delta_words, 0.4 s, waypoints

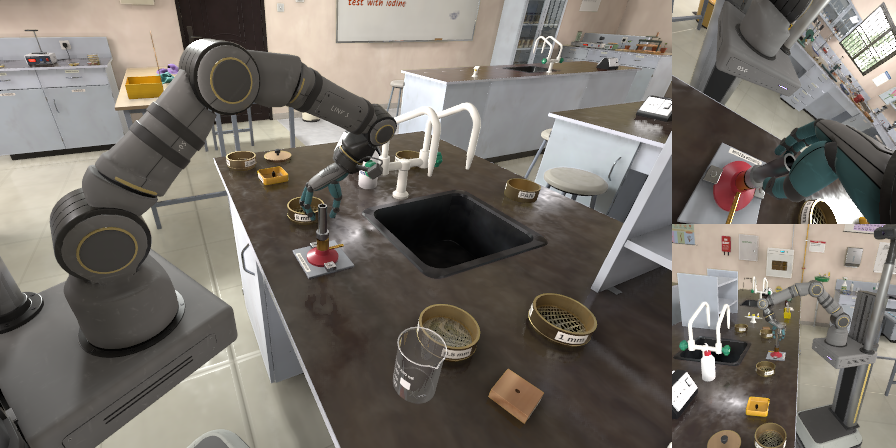R -23 380 666, 1 100 0, -100 1 -8, 30, tips 12 18 104, 20 60 105, 6 60 105. Camera 503, 1 52 85, 100 -2 0

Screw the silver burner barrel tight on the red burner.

R left 1 near 1 ccw 38 tipleft 1 close 1t500500500i500499499m500500500
